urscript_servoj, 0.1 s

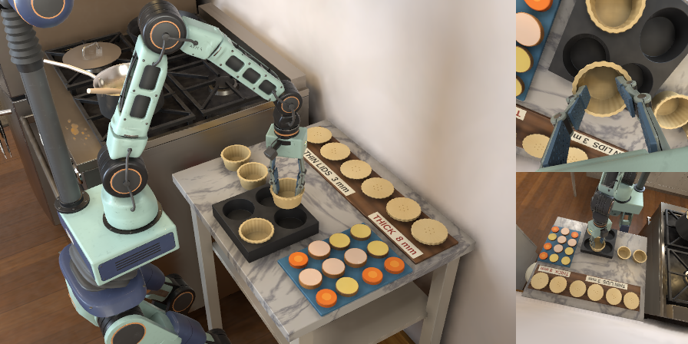R joints 14 18 -3 118 2 44 -59, 427 -116 908, 0 1 -100, -65 76 0, 54. Torso joints 307. Base. Camera -293 -1140 1941, 41 67 -62, 83 -55 -4
servoj([0.2376, 0.3136, -0.0588, 2.0525, 0.0346, 0.7746, -1.0251])
rq_move(155)
set_torso([0.307])
set_base([0.000, 0.000, 0.0000])

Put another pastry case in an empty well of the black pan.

servoj([0.2998, 0.3044, -0.0782, 2.0669, 0.0340, 0.7722, -1.1047])
